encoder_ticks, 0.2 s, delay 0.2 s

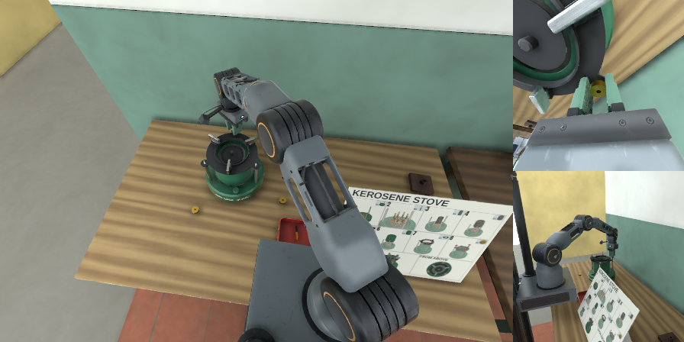R joints -35 60 56 0 64 -107, 558 346 191, 0 -1 -100, 62 79 -1, 23. Torso joints 587. Base. Head 9 58. Camera 8 177 820, 52 8 -85, 16 -99 0
1651,2735,2683,2045,2779,833,23,587,0,0,2048,2152,2712

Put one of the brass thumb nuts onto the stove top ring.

1652,2737,2683,2045,2779,1458,0,587,0,0,2048,2153,2712
